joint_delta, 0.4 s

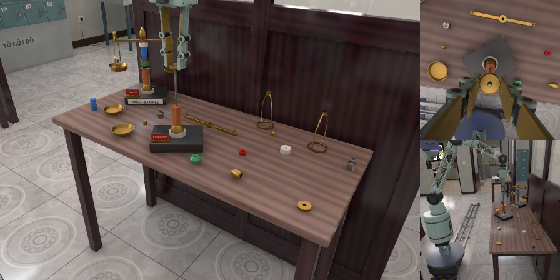R joints 9 27 94 0 60 0, 778 -116 1059, -1 0 -100, -16 -99 0, 36. Torso joints 11. Base. Camera -106 -638 1365, 79 35 -50, 42 -91 2

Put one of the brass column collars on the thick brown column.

R500509516499475501497 B500500500
